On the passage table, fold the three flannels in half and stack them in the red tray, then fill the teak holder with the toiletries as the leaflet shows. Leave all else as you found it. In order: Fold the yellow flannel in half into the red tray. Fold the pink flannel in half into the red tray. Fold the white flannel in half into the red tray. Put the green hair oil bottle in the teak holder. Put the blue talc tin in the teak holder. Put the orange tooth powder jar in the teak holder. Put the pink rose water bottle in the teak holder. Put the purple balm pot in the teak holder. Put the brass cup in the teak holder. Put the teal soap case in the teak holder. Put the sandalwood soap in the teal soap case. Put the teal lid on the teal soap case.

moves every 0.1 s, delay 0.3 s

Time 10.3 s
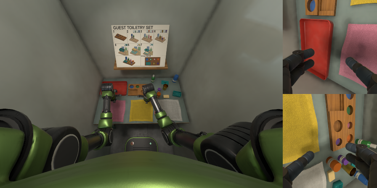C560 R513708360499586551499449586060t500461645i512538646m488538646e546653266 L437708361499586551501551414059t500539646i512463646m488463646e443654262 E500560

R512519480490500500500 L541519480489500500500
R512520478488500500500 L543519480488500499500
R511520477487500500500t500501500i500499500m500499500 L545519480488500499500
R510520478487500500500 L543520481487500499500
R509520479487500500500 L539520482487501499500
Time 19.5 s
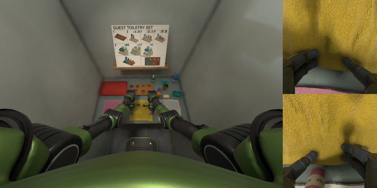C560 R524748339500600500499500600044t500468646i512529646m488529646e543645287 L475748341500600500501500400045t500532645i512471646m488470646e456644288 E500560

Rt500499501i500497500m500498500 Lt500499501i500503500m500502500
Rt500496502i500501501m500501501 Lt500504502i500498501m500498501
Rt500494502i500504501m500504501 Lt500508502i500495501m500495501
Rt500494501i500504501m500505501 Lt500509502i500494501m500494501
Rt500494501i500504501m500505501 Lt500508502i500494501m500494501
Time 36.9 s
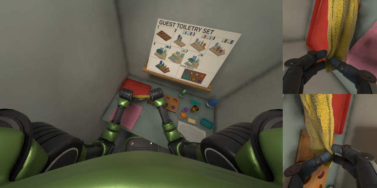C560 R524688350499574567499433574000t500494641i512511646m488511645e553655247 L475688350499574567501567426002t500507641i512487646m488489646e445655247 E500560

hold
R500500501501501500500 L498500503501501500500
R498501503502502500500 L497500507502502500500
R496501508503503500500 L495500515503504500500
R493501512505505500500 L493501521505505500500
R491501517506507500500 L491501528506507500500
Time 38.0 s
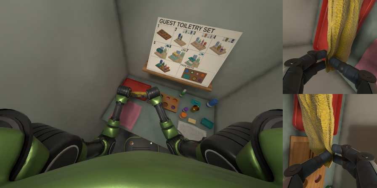C560 R520687357506569572506427568000t500494641i512511646m488511645e552656251 L472687362507569572495573431002t500507641i512487646m488488646e446656252 E500560

R490502526508509499500t500518490 L491501540508509499500
R491502526507508499500 L493502540507508499500i500521490
R492503527506508499500 L494503540506508499500
R493504529506508499500 L495503542506508499500
R494504531506508499500 L496503545506508498500
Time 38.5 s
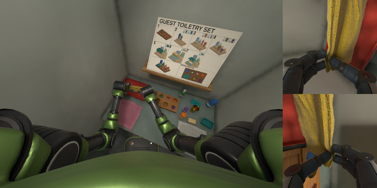C560 R516688369518560578513420558000t500494641i512511645m488511646e547655259 L468688380518560578487580441002t500507641i512487646m488489646e447654261 E500560

R494505532505508498500 L497504545506508498500
R496505530504507498500m500480490 L498504543505507498500
R497506528504506499500 L500505538504506499500
R500506522503505499500 L501505530503504500500
R503507517 L503506522
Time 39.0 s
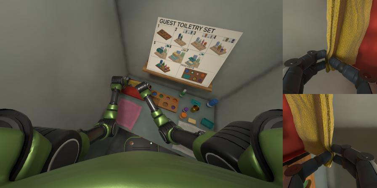C560 R513690382528553580517415550000t500494641i512510645m488511646e541652269 L467690399529553580482585450002t500507641i512487646m488489646e447651275 E500560

R505508512500502500500 L504508515500501500500
R506511510499501501500 L505510512
R506512508498500501500 L504511509499500501500
R505513507498500501500 L503512507498500501500
R504510505 L502509506
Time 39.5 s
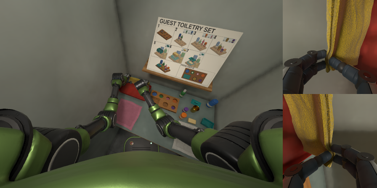C560 R513693391533550580519414546000t500494641i512510645m488511646e537648277 L468694410533551580481586453001t500507641i512487646m488489646e447646287 E500560

R503508503499500501500 L502507504
hold
R502502499 L500500500500500501500
L500499499
hold
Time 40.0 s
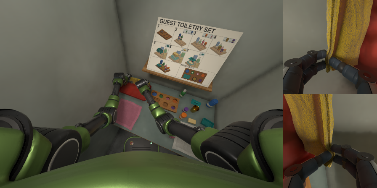C560 R514698394533552579520415548000t500494641i512510645m488511646e537647280 L469698413533553578480585451002t500507641i512487646m488489646e448643292 E500560

R502500499
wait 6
R501501497499500500500 L499500498
R501503495498500500500 L499502496499500500500
R500505493497500501500 L498504494498500501500
R499506491497500501500 L497505492497500501500
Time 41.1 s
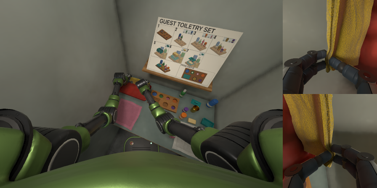C560 R514698394532552579520415548000t500494641i512510645m488511646e537646281 L469699413533553578479585451001t500507641i512487646m488489646e448643292 E500560

R498508490496500502500 L496507491496500502500
R498509489496501502500 L496508490495500502500
R498510489494501502500 L496509490494500503500
R498511489493500503500 L496509490493499503500
R497511489491500504500i500481491 L496510490492499504500
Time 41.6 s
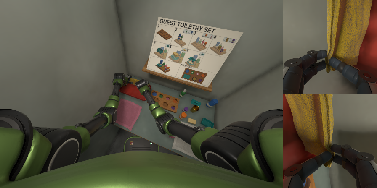C560 R513700392531556577521417551000t500494641i512510645m488511646e537647280 L468701411532556576478583449002t500507641i512487646m488489646e448643292 E500560

R497512488490500504500 L496510489491500504500
R497512488489500504500 L496511489490500504500
R497513488489500504500 L495512488489500504500
R498512488489500504500 L495512489489500505500t500481490
R497512488489500505500 L495511488490500505500
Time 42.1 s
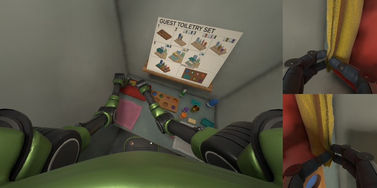C560 R511705388529565570525424560000t500494641i512510645m488511646e537646281 L466706407529565570475576440002t500507641i512487646m488489645e448642293 E500560

R497512487489500505500 L495511488490500505500
R497512487489500505500 L495511487489499505500
R497512487489500504500 L496510488489499505500m500519491
R497512487489500504500 L496510488489500505500
R498511488489501504500 L496510489490500504500t500480489
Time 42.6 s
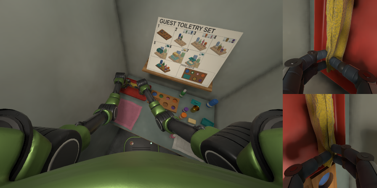C560 R509711383524577559529436571000t500494641i512510645m488511646e536645284 L464711402525577559470564429002t500507641i512487646m488489645e449640296 E500560

R498509489490501504500 L496508490490500504500i500521490
R498508490491500504500 L496507490491500504500
R498507490491500504500 L497506492492500504500
R499507490492500503500 L497506491492500504500
R499506491492500503500 L497505493493500503500
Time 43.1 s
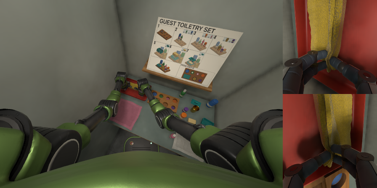C560 R507716378519586547533449580000t500494641i512510645m488511645e536643288 L462717397520586546467550420002t500508642i512488646m488490645e450636302 E500560

R499505493494500502500 L497504493494500503500
R500503494t500519489 L498502495
R501502496497500501500
hold
R502500497499500500500
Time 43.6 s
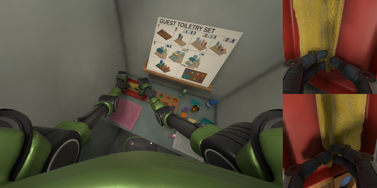C560 R506719375515592537535460585000t500494641i512510645m488510645e535641291 L461720394516592536464540415002t500508642i512488646m488490645e450631307 E500560

hold
hold
hold
Rt500517491i500483492m500482492 Lt500481489i500519491m500518491
Rt500516492i500484493m500484493 Lt500482490i500518492m500517492
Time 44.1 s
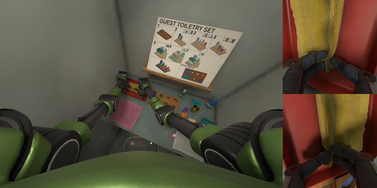C560 R506720374514593535536462585000t500494641i512510645m488510645e535641292 L461720393515592535464538415002t500508642i512488646m488490645e451631308 E500560

Rt500512494i500487494m500487494 Lt500485493i500515494m500514494
Rt500508497i500491496m500491496 Lt500490496i500512496m500511496
Rt500506498i500492497m500492497 Lt500491496i500511496m500510496
Rt500501500i500496498m500496498 Lt500496499i500506498m500505498
Rt500494502i500502500m500501500 Lt500504502i500500499m500499500
Rt500491503i500504501m500504501 Lt500507503i500497501m500496501
Rt500492503i500504501m500505501 Lt500507503i500497501m500496501
Rt500494502i500504501 Lt500506502i500497501
Rt500496501i500504501m500504500 Lt500506501i500496500m500495500
R500499499t500498500i500503500 Lt500505500i500497500
Lt500502500m500498500
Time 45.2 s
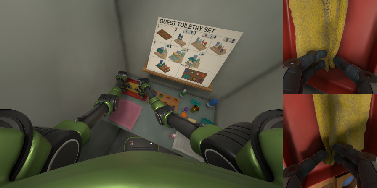C560 R506720374515593535535462586013t500484645i512514646m488515647e535641291 L460720393515593535464538415013t500516646i512485647m488485647e451631308 E500560

Lt500499499
Rt500497500i500503500m500503500 Lt500501499i500497500m500498500
L500498498
Rt500498500m500502500 Lt500501500i500498500
hold
Rt500498500i500503500m500503500 Lt500502500i500498500m500497500
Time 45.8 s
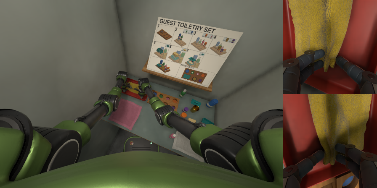C560 R506720374515593535535462586021t500480646i512519647m488519647e535641291 L460720393515593535464538415022t500521645i512481647m488481647e451631308 E500560

R500498499
Ri500502500m500502500 L501498499i500498500m500498500
hold
R501498499t500499500i500501500m500501500 L500497499t500501500i500498500m500499500
R501495498 L500495497
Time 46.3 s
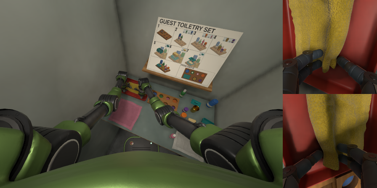C560 R506720374515593535535462586028t500477646i512522647m488522647e535641291 L460720393515593535464538415027t500523645i512479647m488478647e451631308 E500560

R500491497502500500500t500498500i500501500m500501500 L499491497501500499500t500501500m500499500
R499485495503500499500 L499485495503500499500t500501500
R498481493504500498500 L498481493504500498500
R497478492506500497500 L498478491506500498500
R496479487507500497500 L496478487507500497500
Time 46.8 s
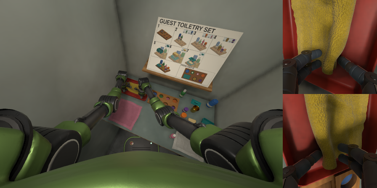C560 R506718374514592536536461585030t500476646i512523647m488523647e536641290 L460718393515592536464539415030t500524645i512477647m488477647e450632306 E500560

R493480478510500496500 L493480478509500496500
R491482468511500496500 L490481468511500496500
R488484459512500495500 L488484459512500495500
R487487456510500496500 L487487455511500496500
R487493456507500497500 L487493455508500497500
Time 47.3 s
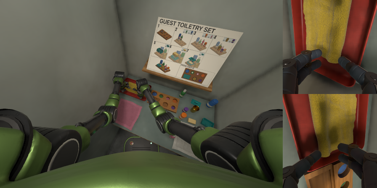C560 R504709369519587545534451581031t500475646i512523647m488523647e537646281 L458709388519588544466548419031t500525645i512476647m488477647e448642293 E500560

R487498457505500498500 L486498456505500498500
R486502456 L486502456
R485504455502500499500 L485504455502500499500
R485504456 L486504456
R487503461501500499500 L487503461
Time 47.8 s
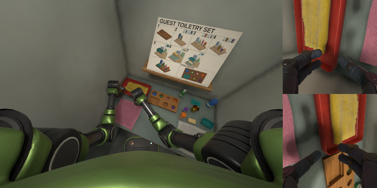C560 R498705351523580555531440574031t500475646i512523647m488523647e541653264 L453705370523580555469560426031t500525645i512476647m488477647e445653268 E500560

R491503469501500500500 L490502470501500500500
R494502480 L494502480
R497502490 L497501490
R499500496
L500499499
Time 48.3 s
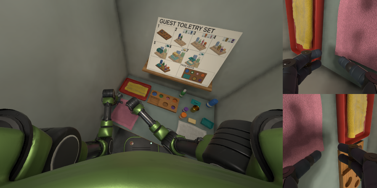C560 R493707335524579557530438573031t500475646i512523647m488523647e545655255 L447707354524579557469562427031t500525645i512476647m488477647e444656250 E500560

hold
hold
hold
hold
R500500500 L501500499
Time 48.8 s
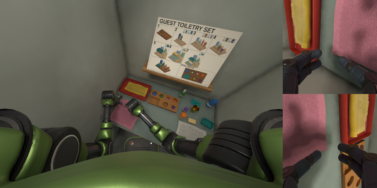C560 R492707333523579557530438573031t500475646i512523647m488523647e546655253 L446707352524579557469562427031t500525645i512476647m488477647e444656247 E500560

Re499496501 Le500497501
Re499492501 L500501499e500492501
R501500499e500487500 L500500499e500487501
Re500483500 Le500483501
Re499480501 L501500499e500480501
Re499478501 Le500478502
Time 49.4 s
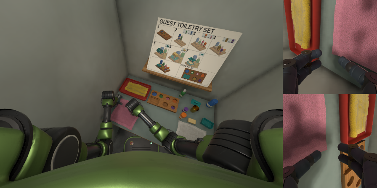C560 R492708333523579557530438573031t500475646i512523647m488523647e545655253 L446708352524579557469562427031t500525645i512476647m488477647e444656247 E500560

R500500499e498476502 Le500476502
Re498475502 Le500475503
Re497474503 Le500474503
Re497474503 L500499499e500474504
Re497474503 Le500475504
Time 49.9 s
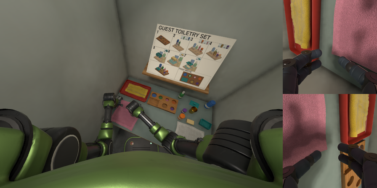C560 R492717333524579557530438573031t500475646i512523647m488523647e545655254 L446717352524579557469562427031t500525645i512476647m488477647e444656247 E500560

Re497476503 Le500477505
R501499499e497479503 Le500480504
Re497483503 Le500484504
Re498487502 Le500487503
R500498499 L501498499
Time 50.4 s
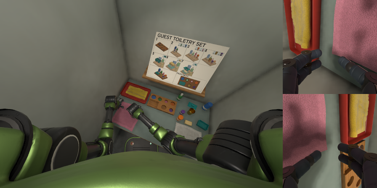C560 R492728333524579557530438573031t500475646i512523647m488523647e544655255 L446728352524579557469562427031t500525645i512476647m488477647e444656249 E500560

R500498499
hold
hold
R500500497499500500500t500499500i500502500m500502500 L500499498499500500500t500502500i500498500m500498500
R500501495497500501500t500498500i500503500m500503500 L499500496497500501500t500503500i500497500m500497500
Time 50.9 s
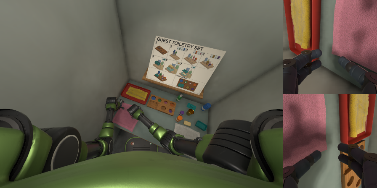C560 R492733333523579557530438573031t500475646i512523647m488523647e543655256 L446733352524579557469562427031t500525645i512476647m488477647e444656250 E500560

R498502492494500502500 L497501492494500502500
R497503490492500504500t500497500i500503500m500503500 L496503489492500504500t500502500i500497500m500497500
R496503487489500505500 L495504487489500505500
R495504485488500505500t500498500i500502500m500502500 L495505486488500505500t500502500i500498500m500498500
R495505483486500506500i500502500 L495505485486500505500t500502500
R495506483486500506500t500498500i500502500m500502500 L494506484486500506500t500503500i500498500m500498500
